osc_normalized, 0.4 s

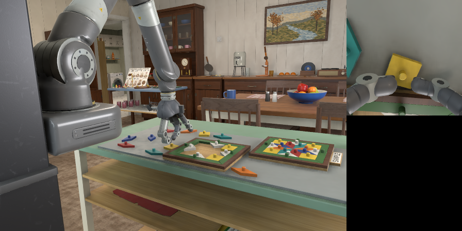R 523 70 44, 6 1 -100, 98 19 6, 18, tips 0 -22 158, 30 125 157, 0 19 160, -30 125 157. Base. Camera -268 -619 357, 75 64 -19, 64 -77 -4

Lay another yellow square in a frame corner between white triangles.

[0.001, 0.001, -0.022, 0.002, 0.007, 0.008, 0.79, 0.000, 0.011, 0.000, 0.000, 0.000, 0.000, 0.000, -0.016, 0.000, 0.000, 0.000, 0.000, 0.000, 0.000, 0.000]
